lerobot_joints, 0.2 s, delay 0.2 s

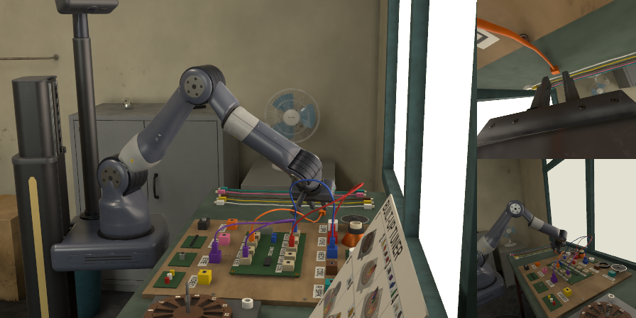R joints 25 50 71 52 73 63, 606 -71 819, 28 71 -65, -93 37 0, 24. Torso joints 353. Base. Camera 334 -1702 1317, 3 98 -22, 100 -4 -2
{"j1.pos": 25.4, "j2.pos": 50.4, "j3.pos": 70.6, "j4.pos": 52.5, "j5.pos": 72.9, "j6.pos": 63.3, "grip.pos": 22, "t1.pos": 352.9, "forward.pos": 0.0, "left.pos": 0.0, "turn_left.pos": 0.0}

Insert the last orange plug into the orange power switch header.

{"j1.pos": 24.9, "j2.pos": 51.6, "j3.pos": 69.7, "j4.pos": 53.1, "j5.pos": 73.1, "j6.pos": 63.1, "grip.pos": 22, "t1.pos": 352.9, "forward.pos": 0.0, "left.pos": 0.0, "turn_left.pos": 0.0}
